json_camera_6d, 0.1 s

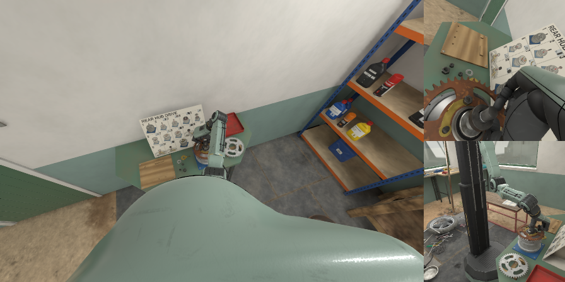R -63 11 998, 8 54 84, -99 -5 13, 4, tips 23 39 128, 24 73 130, 8 52 89, -13 49 80. Base. Head -14 58. Camera 992, 0 -53 -85
{"arm": {"position": [-0.063, 0.011, 0.998], "rotation": [-0.114, 0.842, -0.528, -0.990, -0.052, 0.131], "gripper": 0.004, "thumb": [0.023, 0.039, 0.128], "index": [0.024, 0.073, 0.130], "middle": [0.008, 0.052, 0.089], "ring": [-0.013, 0.049, 0.080]}, "base": [0.000, 0.000, 0.000], "head": [-0.243, 1.006]}

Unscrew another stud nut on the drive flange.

{"arm": {"position": [-0.063, 0.011, 0.998], "rotation": [-0.112, 0.842, -0.527, -0.990, -0.050, 0.130], "gripper": 0.005, "thumb": [0.023, 0.039, 0.128], "index": [0.024, 0.073, 0.130], "middle": [0.007, 0.052, 0.088], "ring": [-0.013, 0.049, 0.080]}, "base": [0.000, 0.000, 0.000], "head": [-0.243, 1.006]}
